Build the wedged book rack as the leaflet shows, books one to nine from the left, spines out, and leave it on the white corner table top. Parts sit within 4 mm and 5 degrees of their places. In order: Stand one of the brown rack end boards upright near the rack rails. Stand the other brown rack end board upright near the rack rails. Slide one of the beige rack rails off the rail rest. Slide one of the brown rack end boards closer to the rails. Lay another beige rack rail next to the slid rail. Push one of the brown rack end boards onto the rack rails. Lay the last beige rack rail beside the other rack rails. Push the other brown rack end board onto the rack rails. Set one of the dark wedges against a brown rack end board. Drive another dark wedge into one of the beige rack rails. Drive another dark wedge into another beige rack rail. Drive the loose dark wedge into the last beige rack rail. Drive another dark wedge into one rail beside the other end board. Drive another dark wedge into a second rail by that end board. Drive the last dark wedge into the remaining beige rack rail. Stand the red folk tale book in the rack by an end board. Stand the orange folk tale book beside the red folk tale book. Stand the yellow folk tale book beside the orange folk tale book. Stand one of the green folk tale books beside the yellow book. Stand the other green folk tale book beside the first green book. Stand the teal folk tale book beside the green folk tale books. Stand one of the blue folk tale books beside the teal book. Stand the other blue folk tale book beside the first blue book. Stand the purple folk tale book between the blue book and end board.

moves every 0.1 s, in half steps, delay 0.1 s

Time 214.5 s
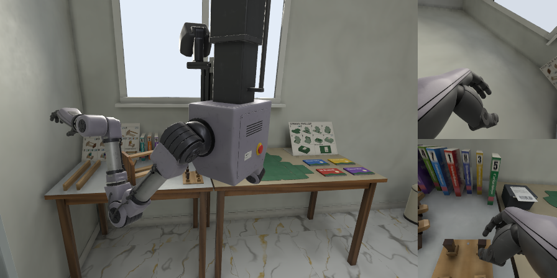C516 R487649596453588498520514597011t515528624i522566625m505543574r489540566l473538559e566627522 L361553462430561537543578454042t515482624i523425626m505425625r487424622l466424610e431616415

Rt500504500i500497500
Rt500504500i500497500
Ri500496500
Rt500504500i500496500
Rt500504500i500496500
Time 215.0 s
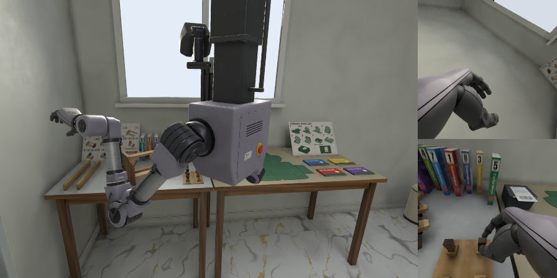C516 R487649596453588498520514597004t515534624i522561625m505543574r489540566l473538559e566627522 L360553462430561537543578454042t515482624i523425626m505425625r487424622l466424610e431616415

Rt500504500i500496500
Rt500502500i500496500
Rt501505498i500495498m500500499
Rt501512496i499490496m500500497r500500497l500500498
Rt502517493i499485493
